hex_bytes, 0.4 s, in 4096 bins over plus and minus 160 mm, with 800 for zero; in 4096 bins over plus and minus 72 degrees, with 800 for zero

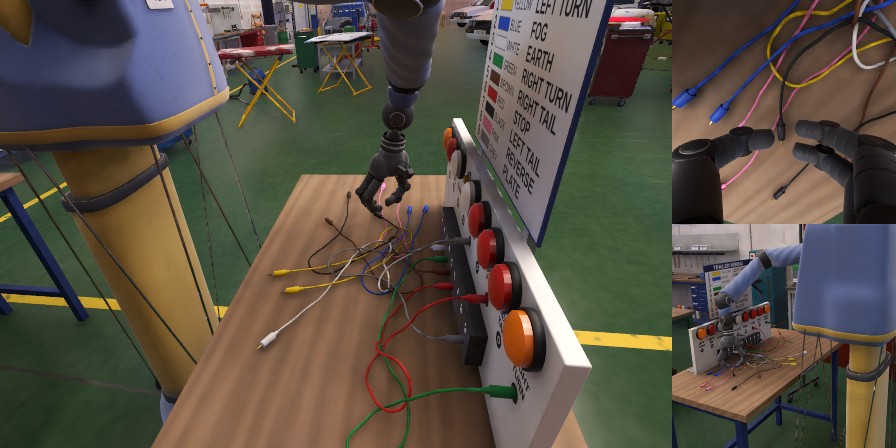R 100 492 876, -13 99 9, -87 -7 -48, 21, tips 0 -22 158, 15 21 160, -15 21 160. Base. Camera 538, -3 53 85, 100 6 0

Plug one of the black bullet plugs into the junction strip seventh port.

89789B914825852789DC7800800800800800800800800800800800800
